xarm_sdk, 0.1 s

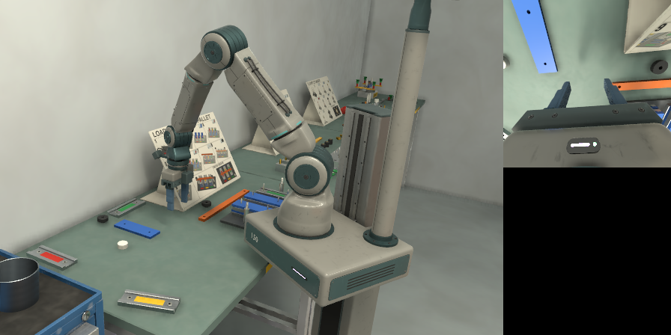R 252 -400 81, -1 0 -100, -86 -51 1, 64. Base. Camera 806 856 691, -52 -79 -33, -85 53 7
arm.set_servo_cartesian([252.3, -400.5, 81.4, 179.6, -0.1, -59.3])
arm.set_gripper_position(494)
base.move(0.0, 0.0, 0.0)

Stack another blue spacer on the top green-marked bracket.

arm.set_servo_cartesian([306.5, -414.3, 73.4, 179.7, -0.3, -59.2])
base.move(0.1, 0.0, 0.0)
